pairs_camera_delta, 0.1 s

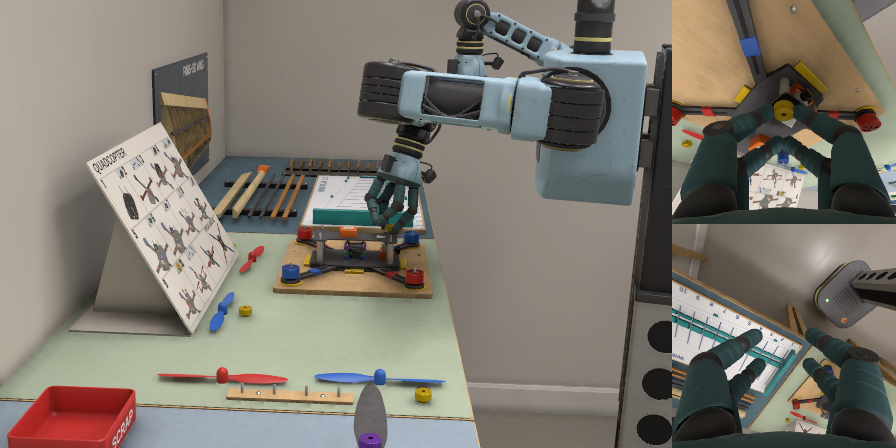R 294 -249 1962, -2 97 26, 45 24 -86, 42, tips 19 -29 131, 19 29 131, -19 29 131, -19 -29 131. L 94 -4 1660, -30 95 2, 62 22 -75, 16, tips 18 16 131, 19 -16 131, -19 -6 128, -19 5 127. Base. Camera 509, 2 -97 -26

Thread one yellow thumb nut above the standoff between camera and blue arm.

R: position x=+0 y=+0 z=+0 thumb thumb_x=+0 thumb_y=-1 thumb_z=+1 index index_x=+0 index_y=+0 index_z=+0 middle middle_x=+0 middle_y=+0 middle_z=+0 ring ring_x=+0 ring_y=+0 ring_z=+0 | L: position x=-3 y=-3 z=+9 rotation rx=-0.8 ry=+36.7 rz=+9.7 grip=-15 thumb thumb_x=+0 thumb_y=-13 thumb_z=-5 index index_x=+0 index_y=+21 index_z=-9 middle middle_x=+0 middle_y=+9 middle_z=-4 ring ring_x=+0 ring_y=-9 ring_z=-4 | base forward=+0 left=+0 turn_left=+0.0
